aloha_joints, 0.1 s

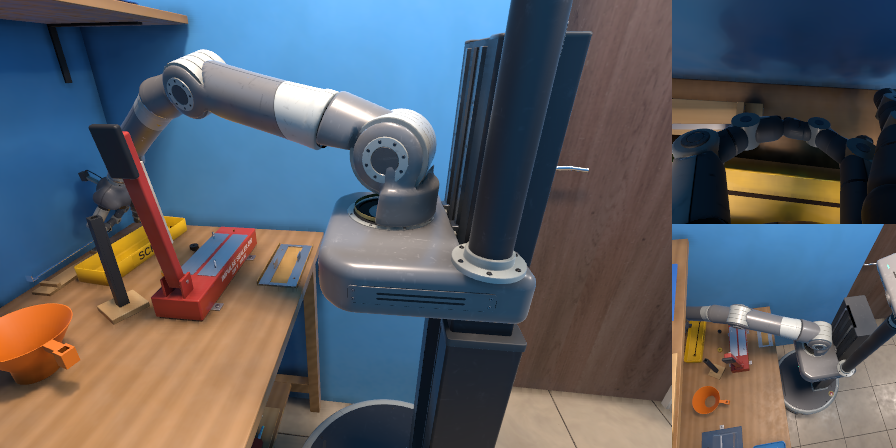R joints 14 70 -17 52 31 39 34, 878 -285 65, 50 -4 -86, -1 -100 4, 0, tips 0 -12 157, 30 101 174, 0 7 159, -30 98 175. Torso joints 811. Base. Camera 85 561 511, 11 -90 -43, -99 -12 -1
[0.251, 1.230, -0.298, 0.910, 0.543, 0.685, 0.595, 0.00, 0.000, -0.012, 0.157, 0.030, 0.101, 0.174, 0.000, 0.007, 0.159, -0.030, 0.098, 0.175, 0.811, 0.000, 0.000, 0.000]

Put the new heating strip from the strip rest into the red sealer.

[0.250, 1.207, -0.304, 0.923, 0.534, 0.703, 0.594, 0.00, 0.000, -0.003, 0.152, 0.030, 0.097, 0.176, 0.000, -0.008, 0.150, -0.030, 0.098, 0.176, 0.811, 0.000, 0.000, 0.000]
